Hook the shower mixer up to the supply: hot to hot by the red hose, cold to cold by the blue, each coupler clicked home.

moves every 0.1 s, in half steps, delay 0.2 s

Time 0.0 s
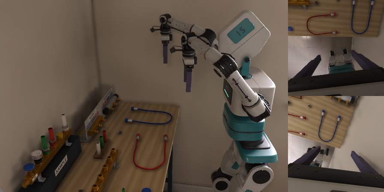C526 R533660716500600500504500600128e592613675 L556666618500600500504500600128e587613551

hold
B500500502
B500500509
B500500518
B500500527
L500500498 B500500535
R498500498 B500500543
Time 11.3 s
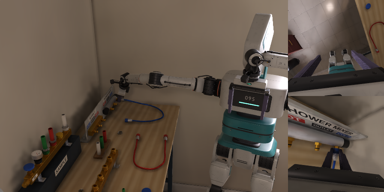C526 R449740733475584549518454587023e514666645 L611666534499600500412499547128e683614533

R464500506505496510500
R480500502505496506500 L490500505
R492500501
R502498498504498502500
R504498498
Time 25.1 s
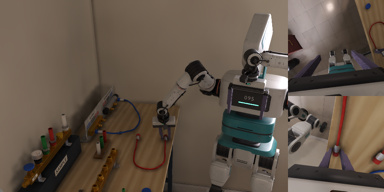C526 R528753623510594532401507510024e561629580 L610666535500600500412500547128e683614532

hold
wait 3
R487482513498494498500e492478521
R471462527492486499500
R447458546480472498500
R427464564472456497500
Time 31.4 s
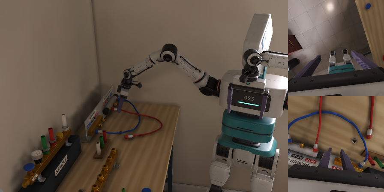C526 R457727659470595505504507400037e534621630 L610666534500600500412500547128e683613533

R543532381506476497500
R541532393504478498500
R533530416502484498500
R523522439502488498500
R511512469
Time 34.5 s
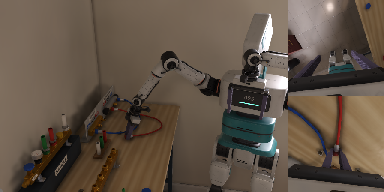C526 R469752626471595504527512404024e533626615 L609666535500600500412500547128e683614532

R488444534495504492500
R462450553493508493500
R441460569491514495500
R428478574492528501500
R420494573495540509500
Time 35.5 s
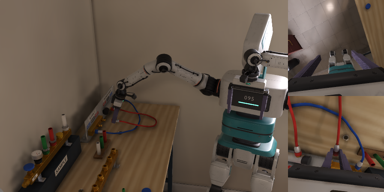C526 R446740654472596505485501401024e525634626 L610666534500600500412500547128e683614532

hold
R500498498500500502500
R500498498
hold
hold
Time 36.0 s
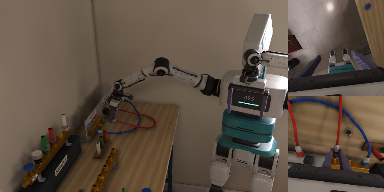C526 R442740656471596506479500402024e522640626 L610666535500600500412500547128e683614532

R490500503500500498500
R480500504498500496500
R474500505
R475500507
R474500505
R472500505
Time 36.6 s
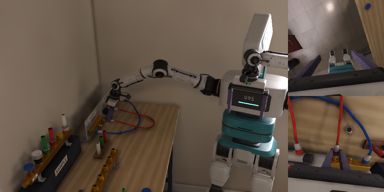C526 R438740656473596505479499402024e520644628 L610666535500600500412500547128e683614532

R468500505500500504500
R464498506501498506500
R456498507501498508500
R447498510503500512500
R447498510
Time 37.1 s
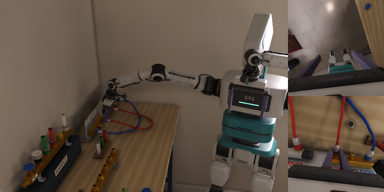C526 R433740658475597504480499402023e516653633 L610666534500600500412500547128e684614532

R456498507
R468498505504498514500 L490500503
R484498504503498512500
R494496501503500508500
R504496498 L498500500
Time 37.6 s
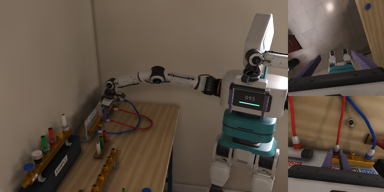C526 R432741658476597504479499402023e516654634 L610666534499600500412499547128e683614532

R504496500502500504500
R504496500
L504500500
hold
R506496497502500500523
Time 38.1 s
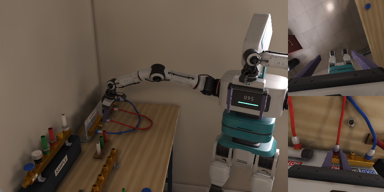C526 R432741658473596505479499402023e517650631 L609666535500600500412500547128e683614533

R504496500 L500500500
hold
hold
hold
hold
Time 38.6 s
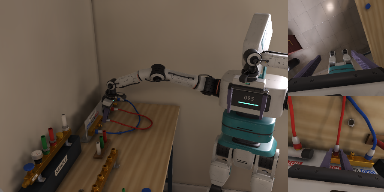C526 R432740658473596505479500402047e517650631 L610666535500600500412500547128e683614532

R502498500
R508480497e506478503
R514460496500498500500e516462496
R528438495504498502500e528440479 L502500500
R544424493506498501540e542422465
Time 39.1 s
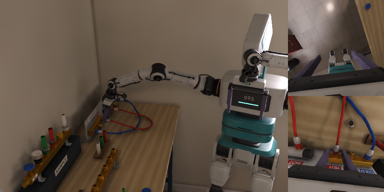C526 R433737657473596505480500402046e519645631 L609666535500600500412500547128e683614532

R561418489508498501540
R575424488508498497540
R585434485507498493540
R589442482507500489540
R588448480506502485540
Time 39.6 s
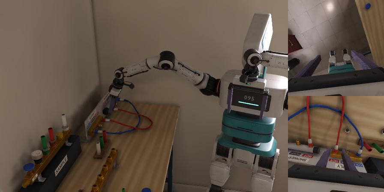C526 R448717655472596510482505402057e534624619 L610666534500600500412500547128e683613532

R584456481504504483540
R569468484502504486540
R551478488501502490540
R527490493501500494540
R508498497500500496523
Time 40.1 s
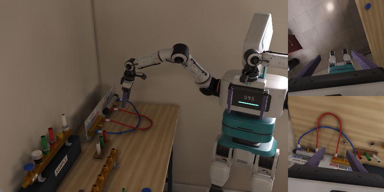C526 R470705650482597515481511403095e547615610 L610666534500600500412500547128e683613532

R500502500
hold
hold
hold
hold
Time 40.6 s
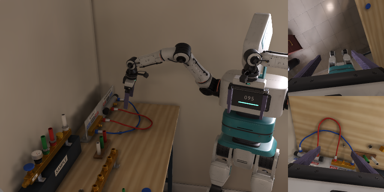C526 R472704650485598514481511402128e547615610 L610666535500600500412500547128e683613532

hold
hold
hold
hold
hold
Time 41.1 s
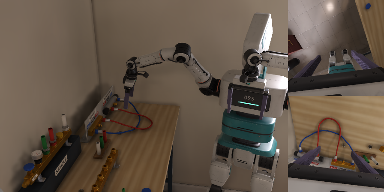C526 R472704650485598514481511402128e547615610 L610666535500600500412500547128e683613532

hold
hold
hold
hold
hold
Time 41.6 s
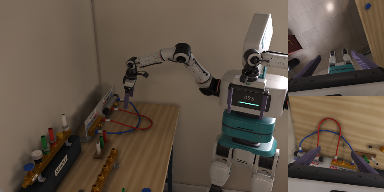C526 R472704650485598514481511402128e547615610 L610666535500600500412500547128e683613532

done
